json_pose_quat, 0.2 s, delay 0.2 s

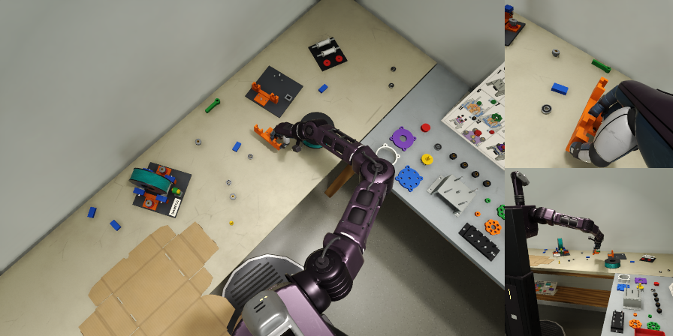R 492 -380 112, -6 30 -95, 98 18 0, 17, tips 13 19 104, 13 59 105, 6 38 53, -8 36 47, -18 35 43. Base. Camera 174 -35 1305, 24 -17 -96, -61 -80 -1
{"arm": {"position": [0.492, -0.380, 0.112], "rotation": [0.120, -0.634, -0.758, -0.098], "gripper": 0.017, "thumb": [0.013, 0.019, 0.104], "index": [0.013, 0.059, 0.105], "middle": [0.006, 0.038, 0.053], "ring": [-0.008, 0.036, 0.047], "little": [-0.018, 0.035, 0.043]}, "base": [0.000, 0.000, 0.000]}

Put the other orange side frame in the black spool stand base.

{"arm": {"position": [0.490, -0.378, 0.114], "rotation": [0.118, -0.634, -0.758, -0.097], "gripper": 0.002, "thumb": [0.015, 0.040, 0.098], "index": [0.016, 0.039, 0.099], "ring": [-0.008, 0.036, 0.046]}, "base": [0.014, -0.029, 0.013]}
